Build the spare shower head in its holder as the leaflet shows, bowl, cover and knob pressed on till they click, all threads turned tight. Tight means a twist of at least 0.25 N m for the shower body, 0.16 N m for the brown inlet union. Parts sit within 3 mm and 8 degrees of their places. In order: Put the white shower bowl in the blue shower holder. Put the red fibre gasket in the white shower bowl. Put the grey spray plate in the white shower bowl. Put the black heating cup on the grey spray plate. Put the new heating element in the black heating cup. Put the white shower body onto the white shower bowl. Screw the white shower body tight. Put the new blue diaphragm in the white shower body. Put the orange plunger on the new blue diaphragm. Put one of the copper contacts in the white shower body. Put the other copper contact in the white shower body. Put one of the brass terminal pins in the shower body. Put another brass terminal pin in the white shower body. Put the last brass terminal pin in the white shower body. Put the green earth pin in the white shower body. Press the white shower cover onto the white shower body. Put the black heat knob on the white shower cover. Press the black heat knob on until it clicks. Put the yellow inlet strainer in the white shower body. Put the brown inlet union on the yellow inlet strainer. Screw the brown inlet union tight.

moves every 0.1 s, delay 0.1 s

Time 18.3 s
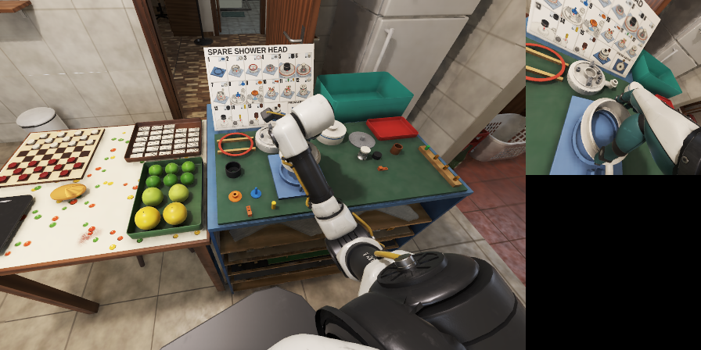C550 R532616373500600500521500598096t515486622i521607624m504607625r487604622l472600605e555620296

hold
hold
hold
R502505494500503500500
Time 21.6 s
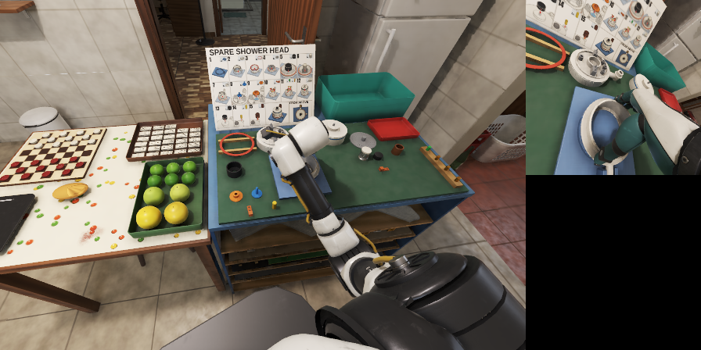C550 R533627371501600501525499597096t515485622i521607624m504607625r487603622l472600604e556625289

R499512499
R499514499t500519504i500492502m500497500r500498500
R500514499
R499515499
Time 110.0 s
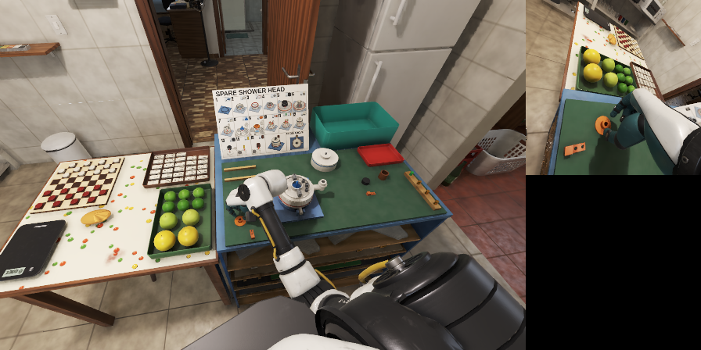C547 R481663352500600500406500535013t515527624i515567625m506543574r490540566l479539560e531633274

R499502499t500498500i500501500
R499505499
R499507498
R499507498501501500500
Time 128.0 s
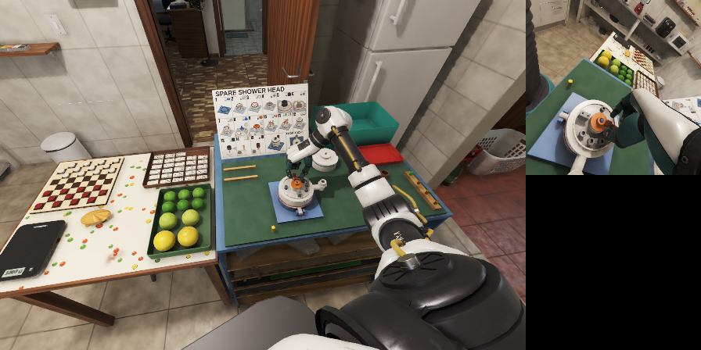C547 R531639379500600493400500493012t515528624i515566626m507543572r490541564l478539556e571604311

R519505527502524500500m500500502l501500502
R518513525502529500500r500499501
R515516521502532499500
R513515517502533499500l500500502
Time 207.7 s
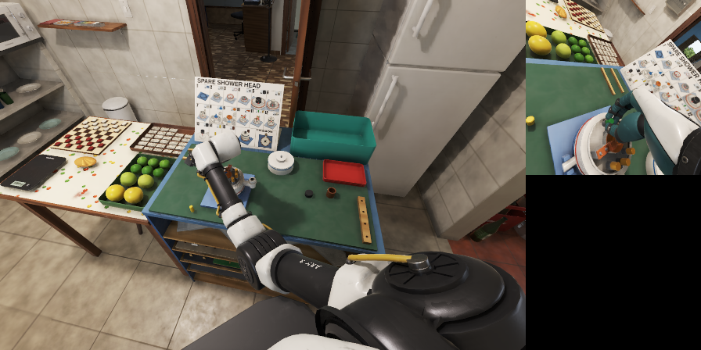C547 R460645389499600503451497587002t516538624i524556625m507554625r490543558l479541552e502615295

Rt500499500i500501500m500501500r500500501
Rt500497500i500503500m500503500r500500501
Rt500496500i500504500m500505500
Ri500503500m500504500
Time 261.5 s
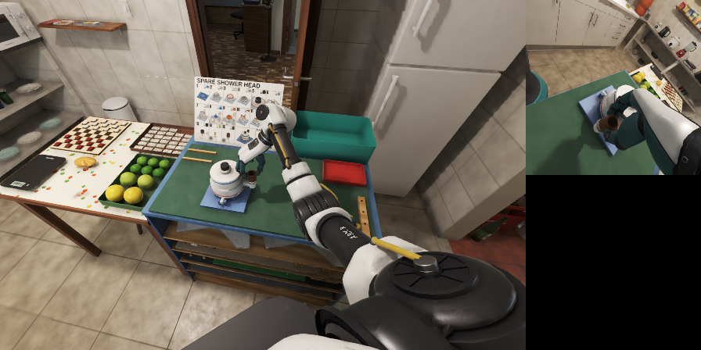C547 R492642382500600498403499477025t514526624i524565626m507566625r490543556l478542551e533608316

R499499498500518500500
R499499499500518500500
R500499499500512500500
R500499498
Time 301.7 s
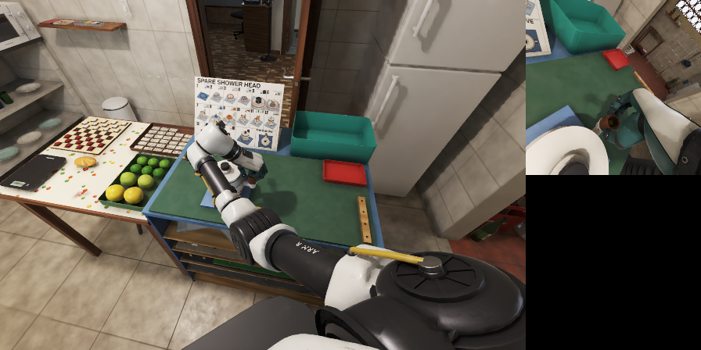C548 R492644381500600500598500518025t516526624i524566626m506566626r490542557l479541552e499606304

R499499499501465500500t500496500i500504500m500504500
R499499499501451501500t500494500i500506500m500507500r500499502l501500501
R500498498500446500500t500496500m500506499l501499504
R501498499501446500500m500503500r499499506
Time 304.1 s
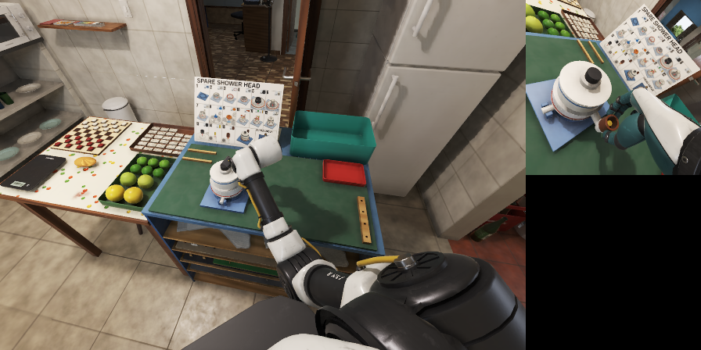C547 R492644382499600499469500595027t514523625i524565626m506565626r490540566l479539559e523626290

R499498498500555499500i499493498m500495498l501501497
R499498499500555499500t503513497m500494498r500500497l501501497
R499498499500554499500r500500497
R499498499500554499500l500500498
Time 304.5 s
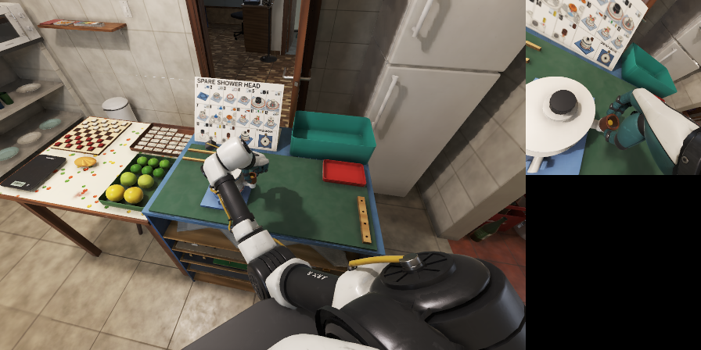C547 R492644382499600499556501583025t513526624i525566626m506566625r490540562l479540556e508622289

R499498499500555499500r500500497l500500498
R499498499500553499500
R500497499500534500500r500501497l500501498
R500497499500513500500
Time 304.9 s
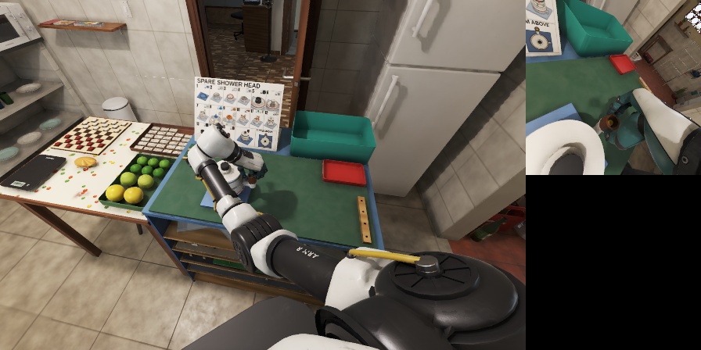C547 R492644382500600500598500522025t513526624i525566626m506566625r490540559l479540553e499609302

hold
Rt504513497r499501498l500501499
hold
hold
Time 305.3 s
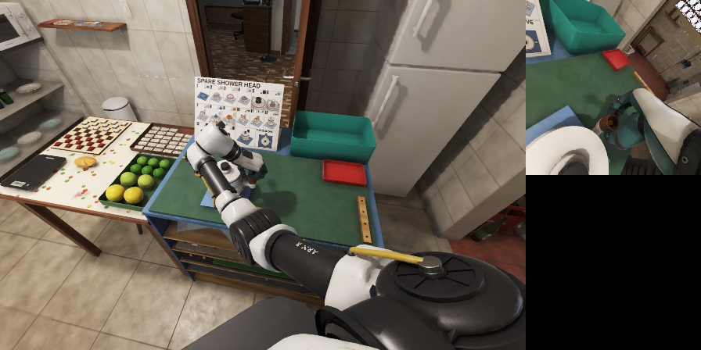C547 R492644382500600500599500517025t514526624i525566626m506566625r490541557l478541552e498606304

R499497499i498492498r500502499
hold
R498497499
hold
hold
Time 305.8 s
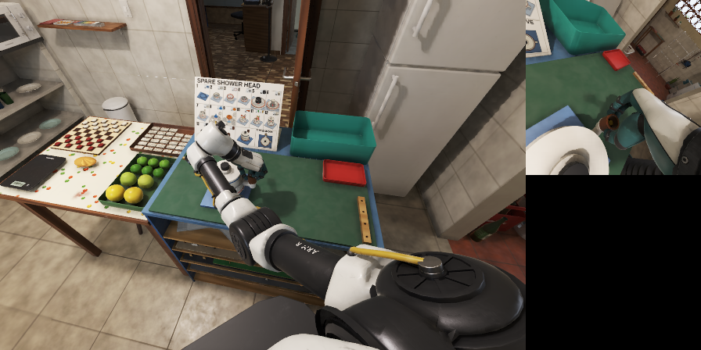C547 R492644382500600500599500517025t514526624i524566626m506566625r490543556l478542551e498606304

R499497499500497500500t502507499i499495499m500496499
R499497499500490500500t500501500i500499500m500499500
R499498499500473501500t500498500i500502500m500502500
R499498498500456501500t500496500i500504500m500504500
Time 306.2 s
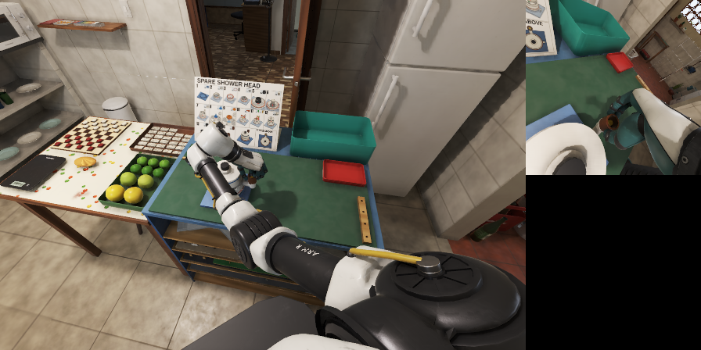C547 R492644382500600500596500528027t514525624i524567626m506567626r490543556l478542551e499607303

R500498498500448500500t500494500i500508500m500506500r500499502l500499501
R500498498501446500500t501496500i500506499m500505499r500498504
R500499498501446500500i500503499r500496505l501498505
R501499498501446499500m500501500r500498506l500500504
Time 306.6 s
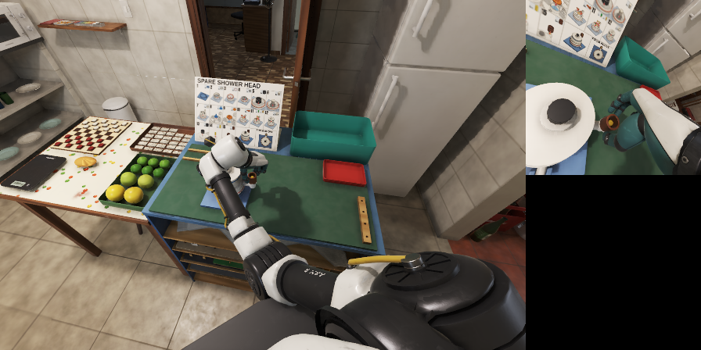C547 R492644382499600499549501587038t514520624i524574626m506573625r490542558l478541552e506620291

R500499499501447500500r500500504l500499503
R500499499500447500500r500501503l500500502
R500498499500446500500m500499500r500500502
R500498498500449501500r500500502l501500502
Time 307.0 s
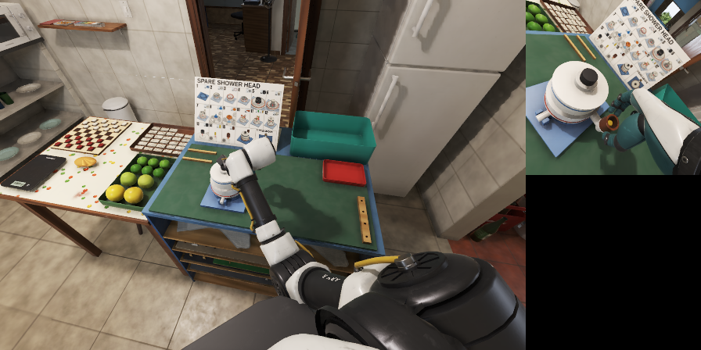C547 R492644382501600500472500596038t515520624i524573625m506574625r490541564l478540557e520626289

R500499498500468501500r500500502
Rl500500502
hold
R499498498499500500500
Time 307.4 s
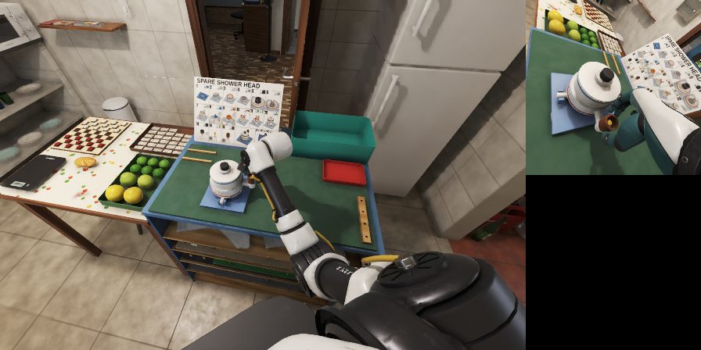C547 R491644382500600501438500579038t515520624i524573625m506573625r490541566l478540559e531625294

Rl501499501
R500499499
hold
hold
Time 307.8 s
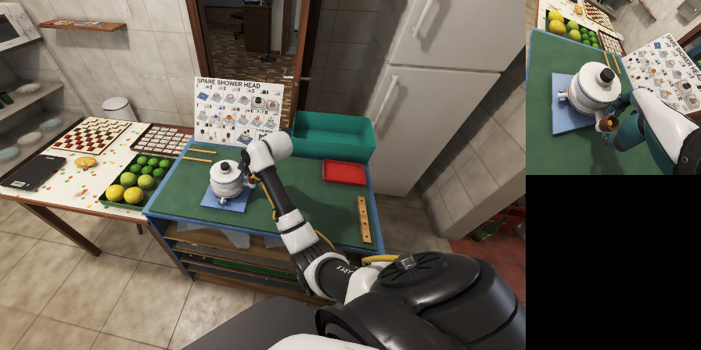C547 R492644382500600500438500578038t515520624i524573625m506573625r490540566l479539560e531625294

R499499498
hold
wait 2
R500499498500501500500t500505500i500495500m500495500
R500499498500502500500
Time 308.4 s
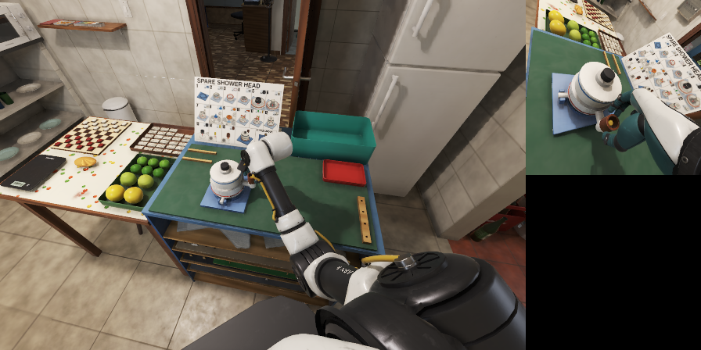C547 R492644382500600500438500578038t515520624i524573625m506573625r490540566l479539560e531625294

R499498499500503500500m500495500
R499498499500504500500t500504500i500495500m500495500
R500498499500515500500t500504500m500495500
R500498499500535500500t500499500i500495500m500499500
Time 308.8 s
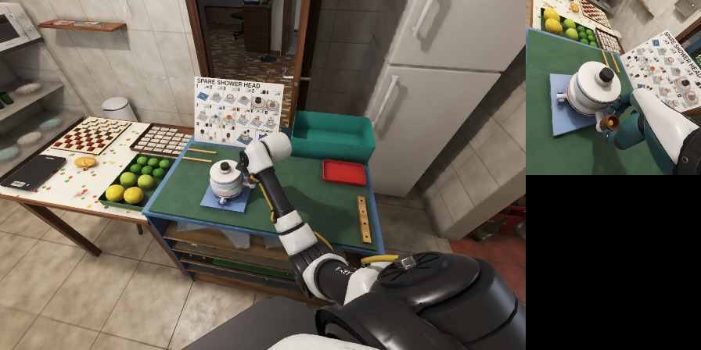C547 R492644381500600499442501581028t515525624i524568625m506568626r490540566l479539560e530625293

R499499498500549500500t500502500i499499500m500498499
R499499498500553499500t502507498i499498499m500497498r500500499l500500499
R500499498500555499500t502512497i499496498m500494497r500500497l500500497
R500498499500555499500t502512497i499494498m500492497l501500497
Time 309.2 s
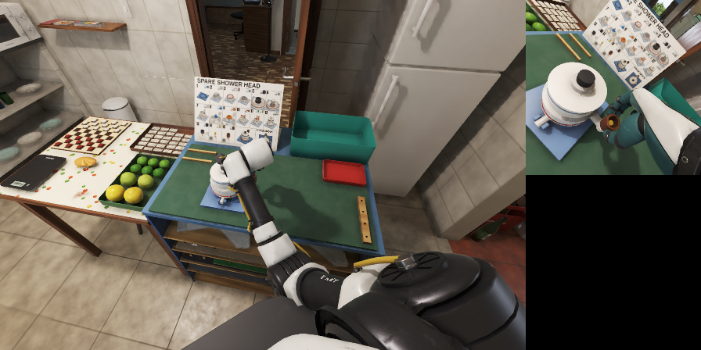C547 R491644382499600499491501600027t514525625i524566626m506568626r490540566l479539560e516625287

R500498499500554499500r500500497
R500498499500555499500r500500497l501501497
R500498498500554499500
R500498498499555499500r500500497
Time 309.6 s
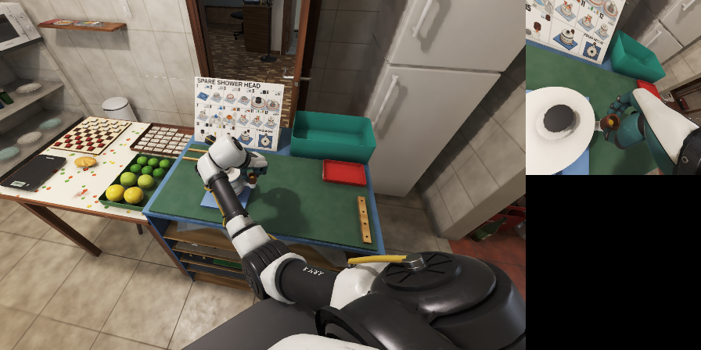C547 R492645382499600500573501568025t515527624i524566625m506567625r490540562l479539556e504617293

R500497498500543499500t500511498r500500497l500500498
R500497498500521499500
Rr500501497l500500498
hold
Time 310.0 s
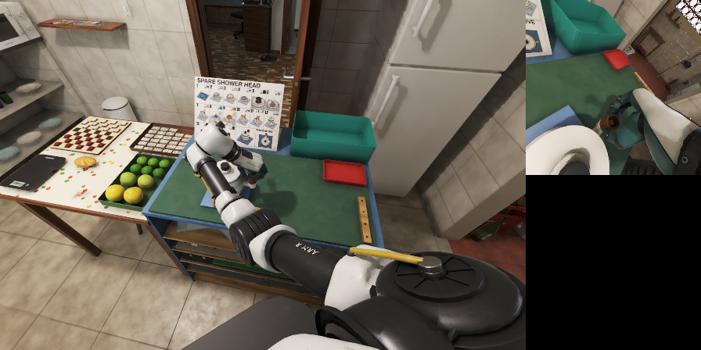C548 R492645381500600500599500516025t515527624i524566625m506567625r490540559l479540553e498606303

hold
R500498498500496501500t500506498i499497499m500497499
R500498499500490501500t499500500i500499500m500501500r500499501l500500501
R500498499500473500500t500498500i500502500m500502500
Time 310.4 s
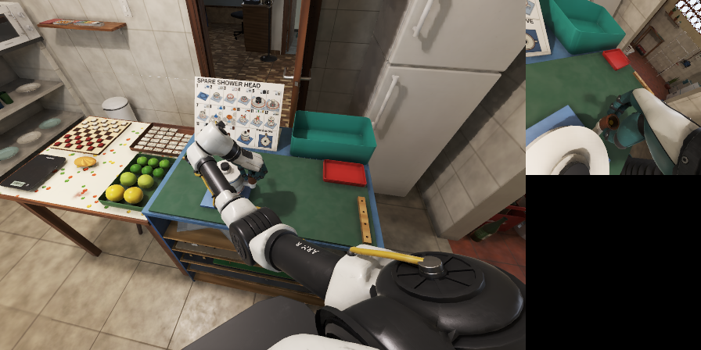C548 R492645381500600500598500518025t516527624i524566625m506567625r490541557l479540552e499607303

R500498499500455500500t499496500i500504500m500504500
R500499498501447500500t499494500i500506500m500506500r500500502l500500502
R500498498501446500500i500505500r500500503l500499504
R500498499501446500500t499498500m500503500r500499504
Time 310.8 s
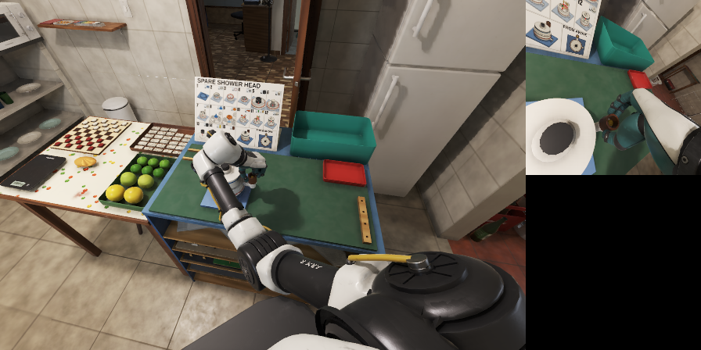C547 R492645382499600499574501568033t516523624i524570625m506571625r491540559l479540553e503617293

R500498500501446500500r500500502l500500504
R499499499501446500500r500500502
R499498499500445501500r500500502l501500502
R499498499500445501500
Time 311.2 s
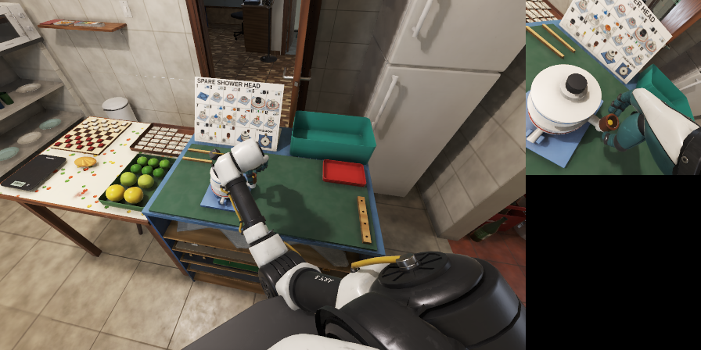C547 R492645382501600499502501600038t515520624i524573625m506574625r491540562l478539558e516625288

R500497499500449501500r500500502
R500498498500469501500l500500501
R499498499500489501500r499500502
R498498498r499501501
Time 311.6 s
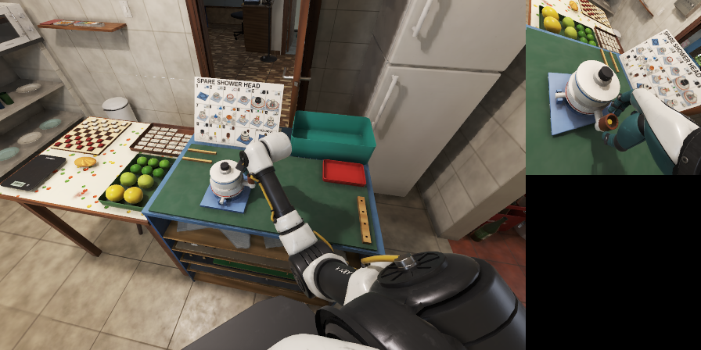C547 R492644382501600500439501580038t515520624i524573625m506574625r491540565l479539559e530625294

hold
Rt500505500i500496500m500495500
hold
Rt500505500i500496500m500495500
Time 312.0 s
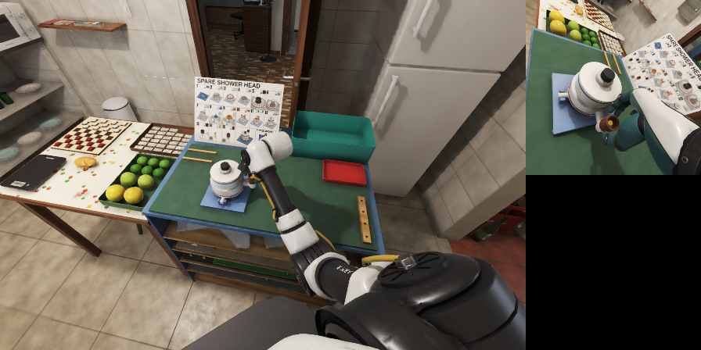C547 R492644382500600500438500578037t515521624i524573625m506573625r490540566l479539560e531625294

R500499499t500505500i500496500m500495500
Rt500499500i500496500m500495500
Rt500499500i500496500m500495500
Rt500507499i499498500m500497499
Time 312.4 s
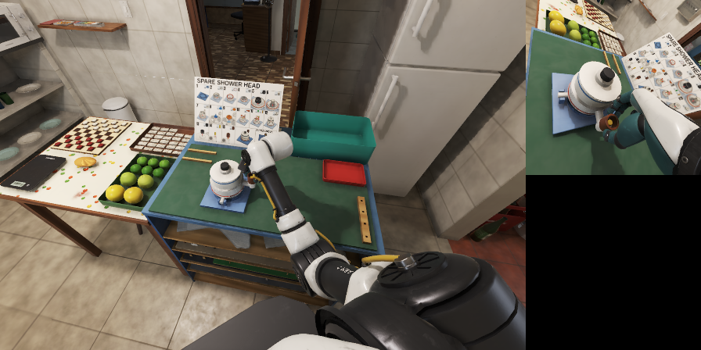C547 R492644382500600500438500578028t515524625i524567625m506567626r490540566l479539560e531625294

Rt502520494i499494498m500493496r500500498l500500498
Rt503531489i498489496m499488494r500500497l501500497
Rt504532488i498487496m499486494
R499498499500503500500i498486496m499485494r500500497l501501497
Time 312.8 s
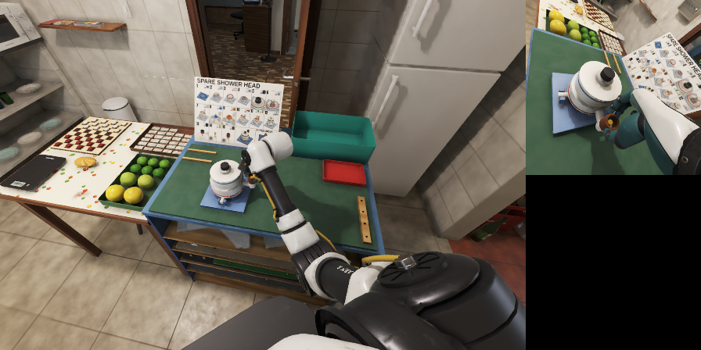C547 R492645382500600499438501578024t515528624i524567625m506566625r490540563l479539558e531625294

R499498499500519500500r500500497
R499498499500535500500t503530489l500500498
R499498499500543500500t502527490i498487496m500487495r500501497l500500498
R499498499500545499500t502530488i498486495m500486494l500500498
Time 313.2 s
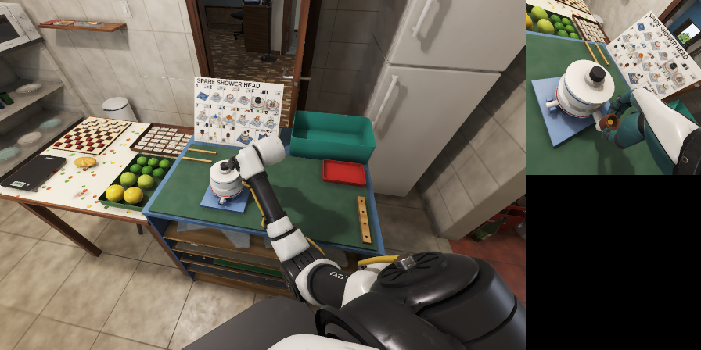C547 R492645382499600499468501595023t515528624i524566625m506566625r490540560l479540555e525626291

R499498499500545499500r500501497l500501498
R499498500500546499500l500501498
R500498500500546499500t504530489r500501498l500501498
R500498499500545499500
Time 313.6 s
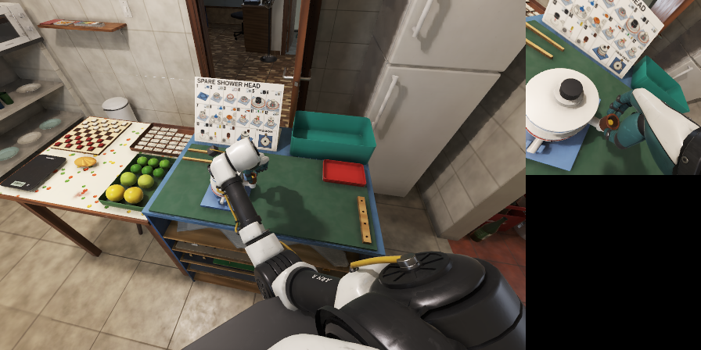C547 R492645382499600499534501594023t514528624i525566625m506566625r490541557l478541553e511624288

R500498499500545499500
R500498499500546499500i497487496r500501499l500501499
R500498499500544499500
R500498498500541500500
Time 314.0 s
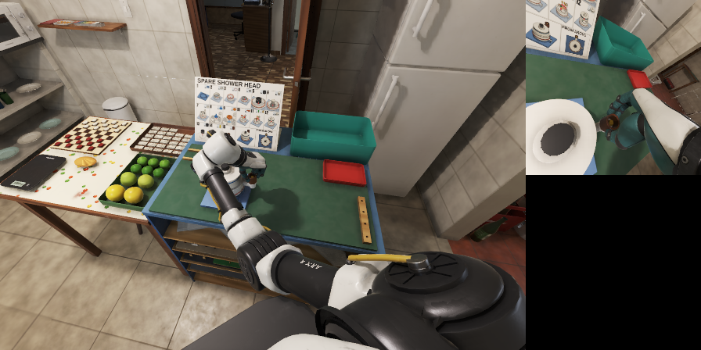C547 R492645382499600500585501552023t510528624i524565625m506567625r490542556l478542551e502615295

R501497498500526500500t511530489m499483494
R501497498500510500500
Rt514530489m499483493
R500498498500500500500
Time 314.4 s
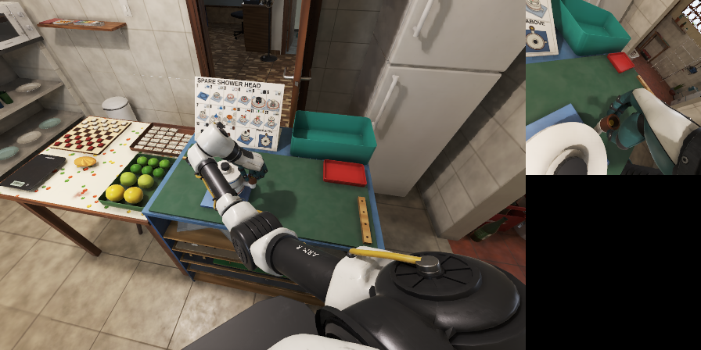C548 R492645381500600500597500524022t508528623i524564624m506567625r490543556l478542551e499608302

hold
Rt515530488
hold
hold
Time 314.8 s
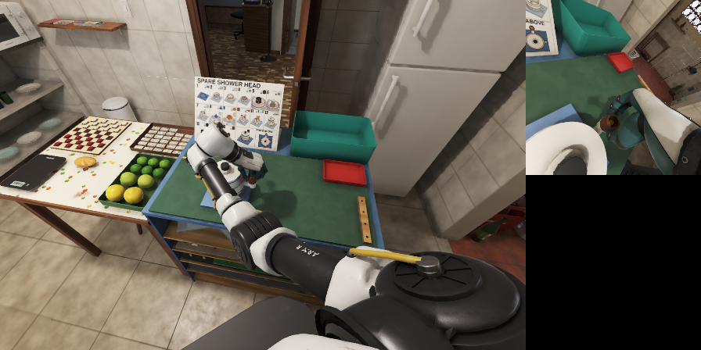C547 R492645382500600500597500524022t509528624i524565624m506567625r490543556l478542551e499608302

Rt510522493i498491497m500488495
Rt502506499i499497499m500496499
Rt499499500i500501500m500501500
Rt499497500i500503500m500503500
Rt500494500i500506500m500505500
Rt503494500i499507500m500506500r500497503l500500503
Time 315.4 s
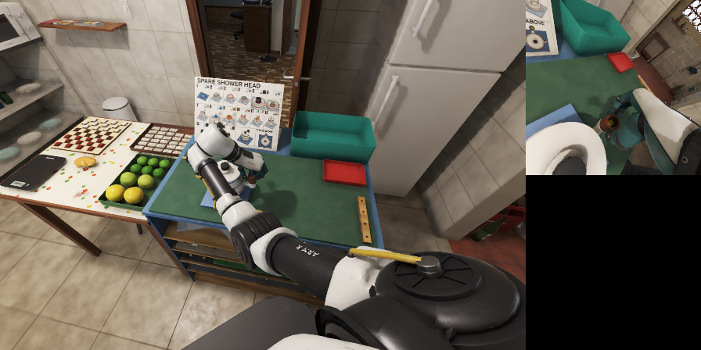C547 R492645382500600500597500524027t510526624i525567625m506568625r490543556l478542551e499608302

Rt504496500i499505501m500503500r500498506l501498505
Ri499501501r500499505l501498506
R499495499r500500503l501499503
R500484498t501501500i500499500r500500502l500500502
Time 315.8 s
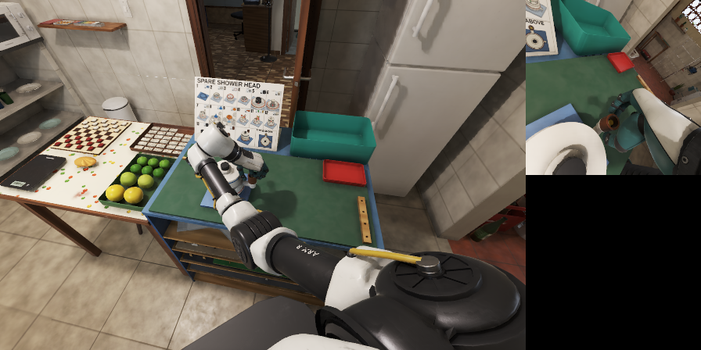C547 R492645382500600500597500524038t514520624i524573625m506573625r490540561l478540555e499608303

R500473498500497500500r500500502l500500502
R501470499500490500500r500500502
R502473499500481500500r500500502
R503479499500474500500r500500502
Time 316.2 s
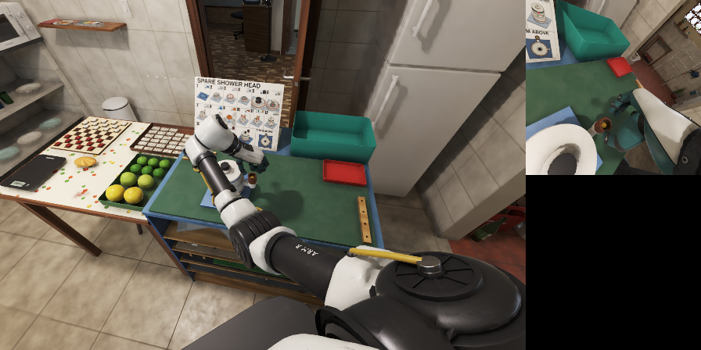C547 R492636382499600500595501530036t514521624i524572625m506573625r490541563l478540558e499607302

R504484499501470500500r500500502l500499501
R505488499501469500500
R506489499500468500500
R506489499500468499500
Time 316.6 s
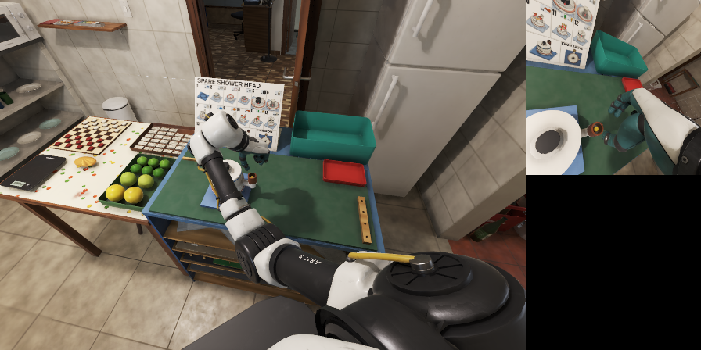C547 R494629382499600500574501567036t515521624i524572625m506573625r490540565l478539559e502614297

R506489498501468499500l501500500
R507488497501468500500
R509485495500469500500
R511484489500473500500
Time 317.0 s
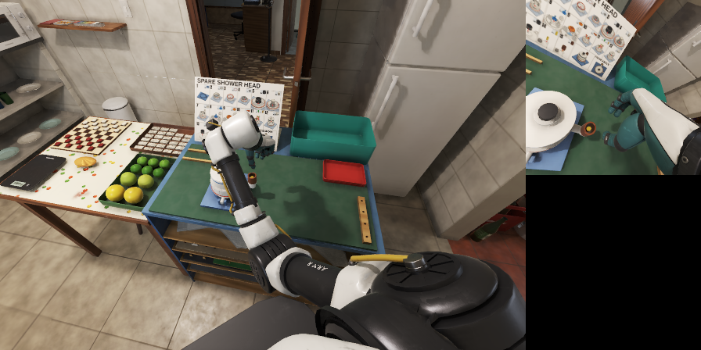C547 R497625382500600500535500594036t515521624i524572625m506573625r490540566l479539559e509619295

R511486484500480500500
R508491480500492500500
R505495480500501500500
R501497487
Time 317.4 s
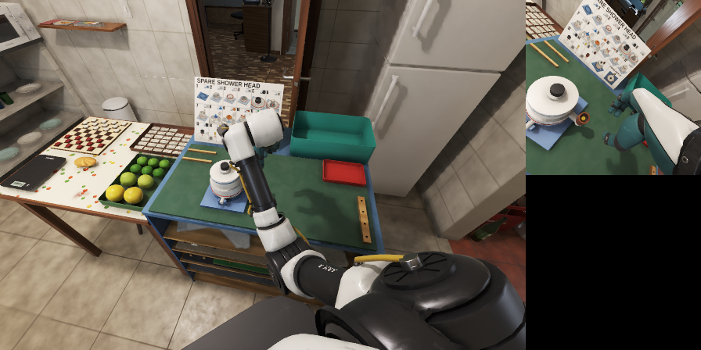C547 R501620377500600500507500600036t515521624i524572625m506573625r490540566l479539559e517623294

R500498495
R500498499500501500500
hold
hold
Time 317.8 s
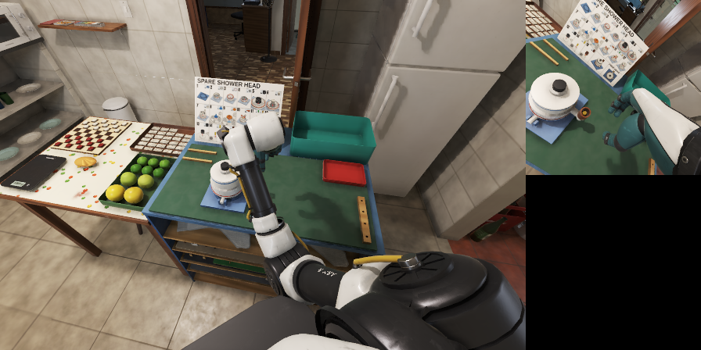C547 R502619373500600500509500600036t515521624i524572625m506573625r490540566l479539559e516623292

hold
hold
hold
R499498499
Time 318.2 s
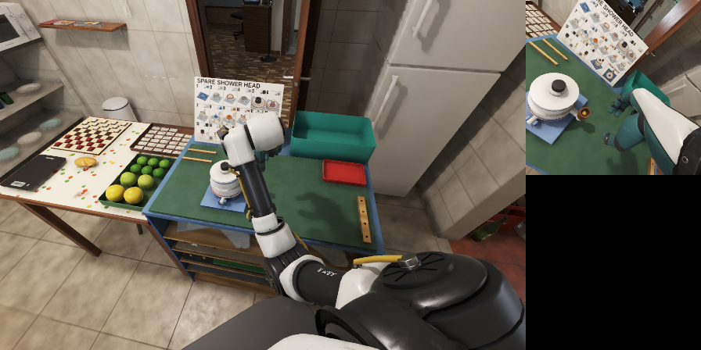C547 R502619373500600500510500600036t515521624i524572625m506573625r490540566l479539559e516623292

hold
hold
hold
hold
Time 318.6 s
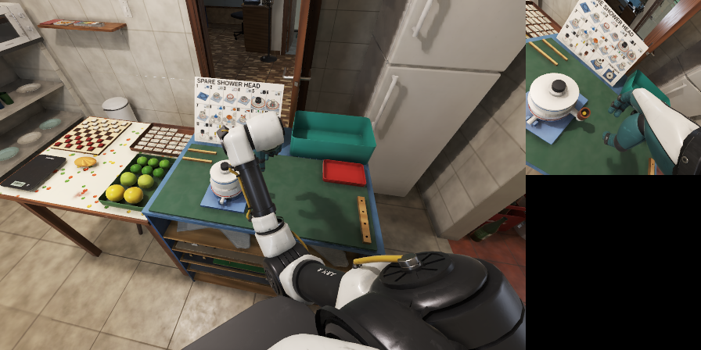C547 R502619374500600500510500600036t515521624i524572625m506573625r490540566l479539559e516623292

done
